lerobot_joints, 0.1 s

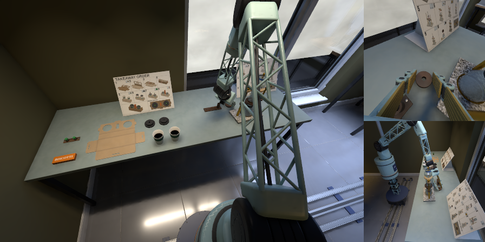R joints 19 60 107 49 -30 164, 859 -418 36, 38 -53 -76, -81 -59 0, 56. Torso joints 220. Base. Camera 56 191 847, 64 -16 -75, -24 -97 0
{"j1.pos": 18.8, "j2.pos": 59.6, "j3.pos": 106.5, "j4.pos": 48.6, "j5.pos": -30.4, "j6.pos": 163.6, "grip.pos": 32, "t1.pos": 220.1, "forward.pos": 0.0, "left.pos": 0.0, "turn_left.pos": 0.0}

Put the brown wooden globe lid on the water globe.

{"j1.pos": 18.8, "j2.pos": 59.6, "j3.pos": 106.6, "j4.pos": 48.5, "j5.pos": -30.4, "j6.pos": 163.8, "grip.pos": 26, "t1.pos": 220.1, "forward.pos": 0.0, "left.pos": 0.1, "turn_left.pos": 0.0}
